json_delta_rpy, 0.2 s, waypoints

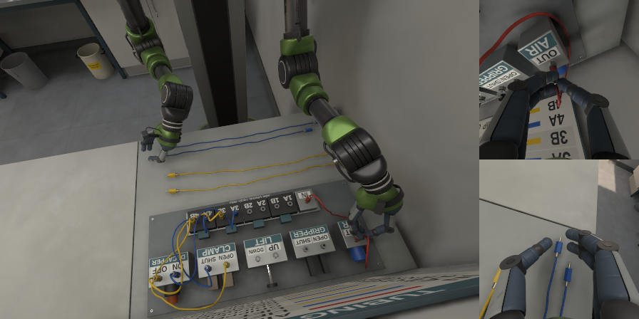R 367 -292 58, -1 -74 -67, -91 -27 30, 21, tips 0 -19 146, 12 18 147, -12 19 147. L 751 282 108, 50 -9 -86, 49 85 20, 0, tips 0 6 144, 12 -9 146, -12 -11 147. Base. Camera 813 -20 707, -48 4 -87, 17 98 -5

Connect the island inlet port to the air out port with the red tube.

{"right": {"position": {"x": 0.0, "y": 0.1, "z": -0.1}, "grip": 0.18, "thumb": {"thumb_x": 0.0, "thumb_y": 0.1, "thumb_z": 0.0}, "index": {"index_x": 0.0, "index_y": 0.2, "index_z": 0.2}, "middle": {"middle_x": 0.0, "middle_y": -0.2, "middle_z": 0.0}}, "left": {"position": {"x": -2.5, "y": 1.2, "z": -24.0}, "rotation": {"roll": 0.0, "pitch": -0.2, "yaw": -0.1}, "thumb": {"thumb_x": 0.0, "thumb_y": -3.2, "thumb_z": -1.6}, "index": {"index_x": 0.0, "index_y": 6.0, "index_z": -2.0}, "middle": {"middle_x": 0.0, "middle_y": 6.5, "middle_z": -1.6}}, "base": {"forward": 0.8, "left": 0.5, "turn_left": 0.0}}
